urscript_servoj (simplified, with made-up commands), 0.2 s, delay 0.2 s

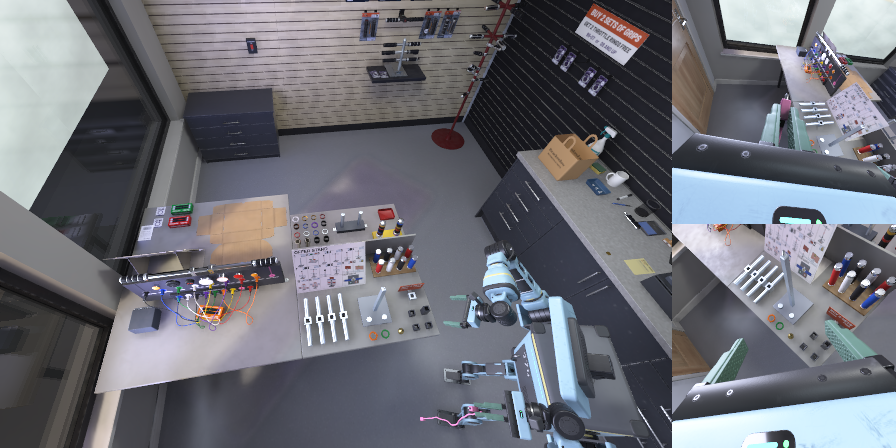R joints 141 39 -88 117 -99 102 -88, 478 -181 478, 63 -20 -75, -31 -95 0, 108. L joints 153 41 -82 109 -106 90 -112, 490 177 653, 90 0 -44, 1 -100 1, 12. Torso joints 466. Base. Camera 942 261 1642, 5 -57 -82, -99 -14 3
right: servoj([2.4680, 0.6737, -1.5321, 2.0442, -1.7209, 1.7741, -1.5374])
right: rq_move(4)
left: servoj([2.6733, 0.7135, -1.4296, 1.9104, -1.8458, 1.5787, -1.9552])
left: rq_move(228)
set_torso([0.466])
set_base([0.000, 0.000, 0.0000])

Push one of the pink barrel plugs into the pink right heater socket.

right: servoj([2.4694, 0.6798, -1.5308, 2.0501, -1.7191, 1.7751, -1.5367])
left: servoj([2.6763, 0.7093, -1.4285, 1.9122, -1.8448, 1.5820, -1.9511])
left: rq_move(254)
set_base([0.059, 0.048, -0.1170])
